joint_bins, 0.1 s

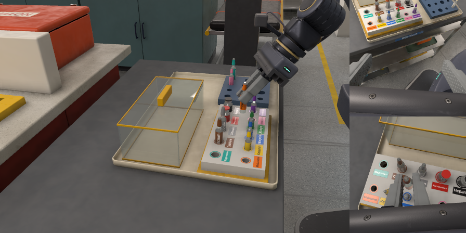R joints -21 41 25 98 101 -56 91, 534 23 955, 63 -5 -78, -8 -100 1, 14. L joints -11 -36 -19 125 13 65 116, 273 218 1081, 44 -61 -66, -77 -63 7, 110. Torso joints 448. Camera 745 650 1287, -7 -86 -51, -99 11 -4

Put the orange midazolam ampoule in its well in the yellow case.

122 140 130 114 128 123 126 23 128 128 128 128 128 128 128 255 128
